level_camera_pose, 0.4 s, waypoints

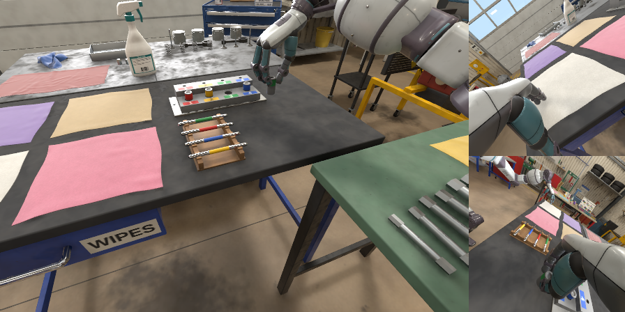R 113 249 631, 0 100 -1, -96 -1 -29, 15, tips 22 39 153, 30 74 155, 6 76 155. L -677 341 144, 0 100 0, 30 0 -96, 119, tips 21 13 152, 30 -130 154, 6 -130 154. Base. Head -17 41. Camera 1232, 0 66 75, 100 0 0
R528562408500600499404499471015t500500500i500500500m500500500 L331585286500600500530500404119t500500500i500500500m500500500 B500500500 E500500

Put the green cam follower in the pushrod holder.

R511562419500600500404500471001t501513496i499493498m501494498
